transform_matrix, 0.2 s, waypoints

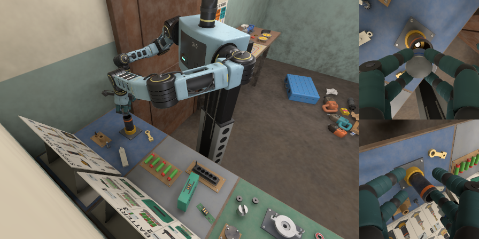R 349 -232 1025, 0 52 -85, -27 82 50, 34, tips 19 -25 131, 19 25 131, -19 25 131, -19 -25 131. L 427 -129 1048, 0 -19 -98, -51 -84 16, 13, tips 19 14 130, 19 -15 131, -19 -16 131, -19 15 130. Base. Camera 537 637 1675, -36 -63 -69, -88 48 2
right matrix: -0.964 -0.267 -0.002 0.349 -0.228 0.821 0.523 -0.232 -0.138 0.505 -0.852 1.025; gripper: 0.034; thumb: 0.019 -0.025 0.131; index: 0.019 0.025 0.131; middle: -0.019 0.025 0.131; ring: -0.019 -0.025 0.131
left matrix: 0.858 -0.514 -0.003 0.427 -0.505 -0.842 -0.189 -0.129 0.094 0.164 -0.982 1.048; gripper: 0.013; thumb: 0.019 0.014 0.130; index: 0.019 -0.015 0.131; middle: -0.019 -0.016 0.131; ring: -0.019 0.015 0.130
base: 0.000 0.000 0.000

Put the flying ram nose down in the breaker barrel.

right matrix: -0.873 -0.487 -0.001 0.329 -0.466 0.835 0.293 -0.247 -0.142 0.257 -0.956 1.011; gripper: 0.036; index: 0.019 0.026 0.131; middle: -0.019 0.026 0.131
left matrix: 0.825 -0.566 -0.001 0.421 -0.566 -0.825 -0.015 -0.144 0.008 0.013 -1.000 1.032; gripper: 0.000; thumb: 0.018 0.003 0.126; index: 0.020 0.004 0.123; middle: -0.018 0.003 0.123; ring: -0.018 -0.002 0.123
